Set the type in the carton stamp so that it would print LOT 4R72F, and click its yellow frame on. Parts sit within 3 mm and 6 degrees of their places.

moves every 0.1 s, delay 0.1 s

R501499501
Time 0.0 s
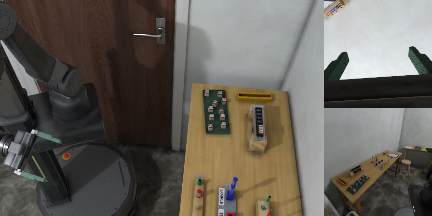C551 R417729388595509470531461587110e385643447

B504497500
R501500502 B515490500
B528481500
B538474500
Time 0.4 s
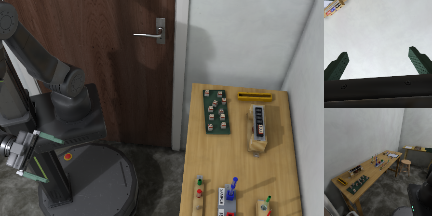C551 R421729387595508470531461587110e388643446

B542472499
B538475499
B528481500
B514490500
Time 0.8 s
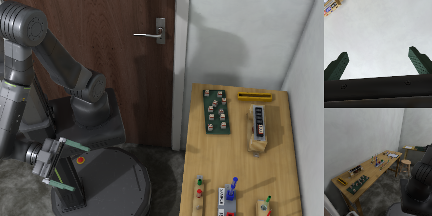C551 R443730380595509470531461587110e410643439

hold
hold
R499499501
hold
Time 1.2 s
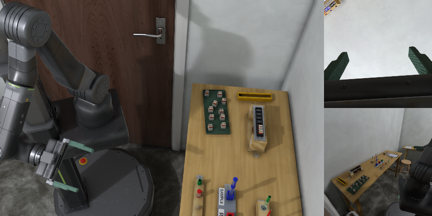C551 R442729380595508470531461587110e411643439

hold
hold
hold
R510504511503497504500
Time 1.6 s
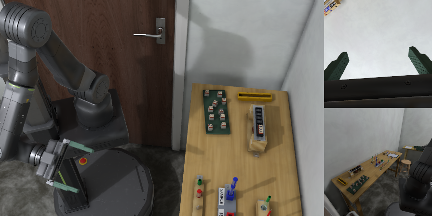C551 R443729379595509470531461587110e411643438

R520509522505494508497
R528512530506491511500
R531513534506489513488
R531514534505488515500
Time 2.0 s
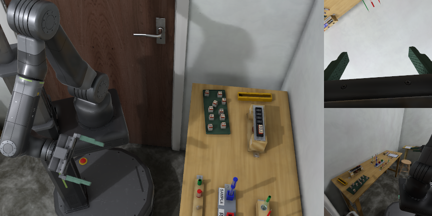C551 R452734389596522481527458587110e416640443

R529514534504487515500
R528513533503486514500
R527512532502486514489
R526512531500485513500
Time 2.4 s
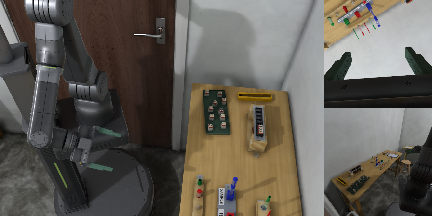C551 R464740403590543500519459589088e425637452

R525512531499485512500
R524511529498485512500
R523511529497484512488
R522511528497484511500
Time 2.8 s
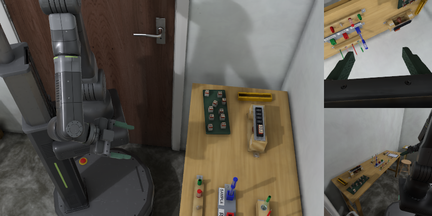C551 R475745417577561520504464593075e432635462

R522510527496484510500
R521509526495483509500
R520509526495483508488
R520510525494483507500
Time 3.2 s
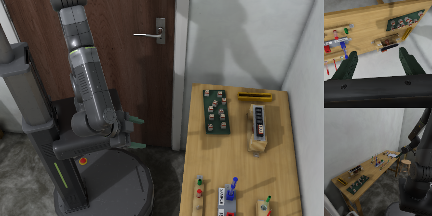C551 R483749427563571532488469594065e434635466

R520510525493483507500
R520509524493483507500
R520509524493483506488
R521509524493484505500
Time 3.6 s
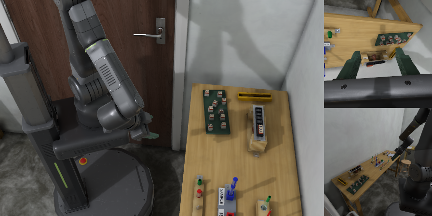C551 R493754438544581538464477590051e437635468

R521509524492484504500
R521509523491483503500
R521510523491483503489
R522510524491483502500
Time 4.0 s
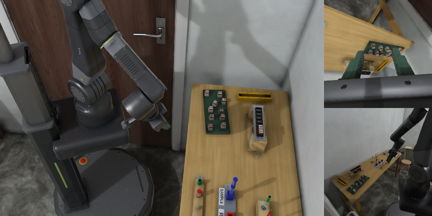C551 R502758448530588537443485581040e442635469

R524509524490484501500
R525509525490484501500
R525510525490484500491
R526511526489484499500
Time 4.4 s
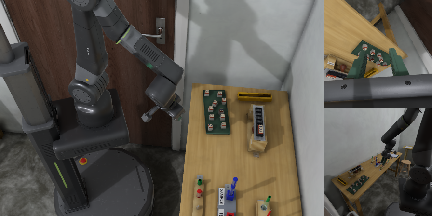C551 R513763459520594529425495566031e449636471

R527511526489484498500
R529512527490484497500
R531514528490484496500
R533515530490484495500
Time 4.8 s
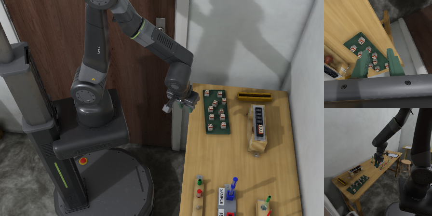C551 R525768471518597518412508546031e460638476

R535516532490484494500
R537519532491485493500
R538521532492486492500
R538523531493487492500
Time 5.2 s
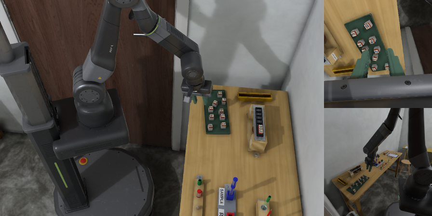C551 R539775483523597510405519526031e470642483

R537526530494488493500
R535530526495489493500
R532533522496490494500
R523531514497493496500
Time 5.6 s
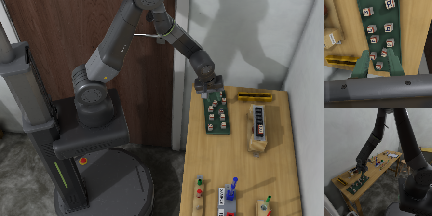C551 R555787496531595506405530506031e486651493

R515525507499496497500
R506513501
hold
R500499499500500500500
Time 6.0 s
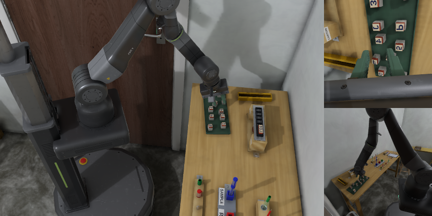C551 R560796499533594506406533501031e497660498

hold
hold
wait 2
R498499499
R498498499
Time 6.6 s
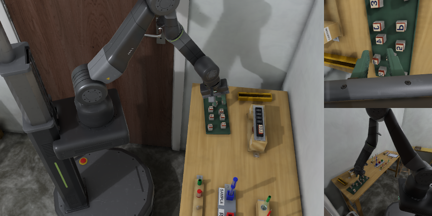C551 R560796499533594506406533501031e497660498

hold
hold
hold
R504507497498500507500
R508515496497500514500
